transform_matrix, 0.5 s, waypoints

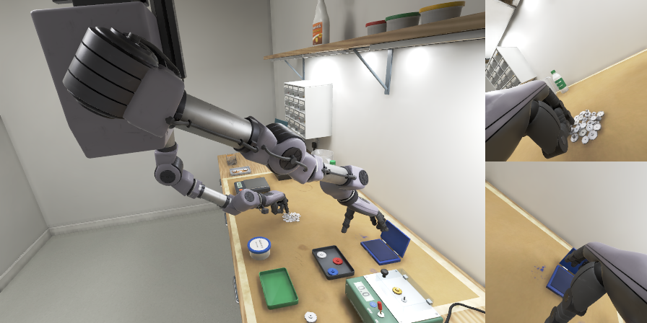R 619 71 984, 0 0 -100, 100 0 0, 96, tips 15 -12 123, 26 105 124, 5 106 125, -16 106 122, -40 102 103. L 432 333 929, 48 14 -86, -75 -43 -49, 0, tips 21 -44 80, 20 -46 124, 5 -44 74, -11 -40 66, -27 -38 59. Base. Camera 167 -636 1545, 9 93 -35, 99 -14 -10
right matrix: 0.000 1.000 0.000 0.619 1.000 0.000 0.000 0.071 0.000 0.000 -1.000 0.984; gripper: 0.096; thumb: 0.015 -0.012 0.123; index: 0.026 0.105 0.124; middle: 0.005 0.106 0.125; ring: -0.016 0.106 0.122; little: -0.040 0.102 0.103
left matrix: 0.442 -0.755 0.485 0.432 -0.891 -0.432 0.139 0.333 0.105 -0.493 -0.864 0.929; gripper: 0.000; thumb: 0.021 -0.044 0.080; index: 0.020 -0.046 0.124; middle: 0.005 -0.044 0.074; ring: -0.011 -0.040 0.066; little: -0.027 -0.038 0.059
base: 0.000 0.000 0.000

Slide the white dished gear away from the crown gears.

left matrix: 0.443 -0.758 0.479 0.432 -0.890 -0.435 0.135 0.332 0.106 -0.486 -0.867 0.914; index: 0.020 -0.047 0.125; middle: 0.005 -0.044 0.075; ring: -0.012 -0.040 0.066
